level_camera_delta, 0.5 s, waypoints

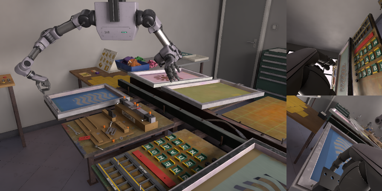R -742 572 1592, 12 99 5, 90 -13 42, 24, tips 15 19 124, 23 70 126, 5 45 63, -12 42 56, -28 40 50. L 188 386 1240, 48 74 -47, 45 26 86, 96, tips 15 12 123, 26 -105 124, 5 -106 125, -16 -106 122, -40 -102 103. Base. Camera 668, 0 36 93, 100 0 0

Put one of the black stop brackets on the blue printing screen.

R498528500496497506485t501508499i499491498m500500500r500500500l501499501 L501500500 B500500500
